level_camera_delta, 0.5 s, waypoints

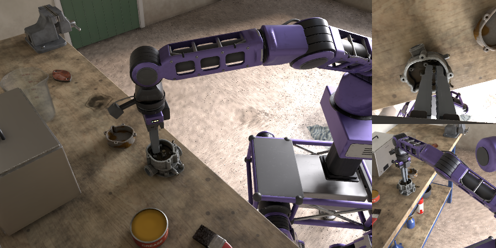R -82 585 546, 0 100 2, -30 -2 95, 5. Camera 1548, 0 68 73, 100 0 0

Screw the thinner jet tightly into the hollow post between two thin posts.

R501500499500500500515
